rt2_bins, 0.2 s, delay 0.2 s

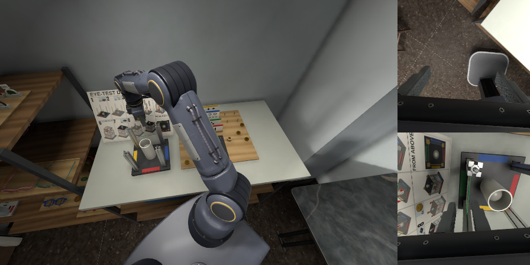R 583 -184 1047, 1 0 -100, -92 38 -1, 26. L 423 332 1173, 0 0 -100, 0 -100 0, 110. Base. Head -42 52. Camera 29 -49 1601, 45 -41 -79, -67 -74 0

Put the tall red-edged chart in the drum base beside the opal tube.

0 130 102 126 128 128 196 195 128 128 128 128 128 128 0 128 128 128 128 128
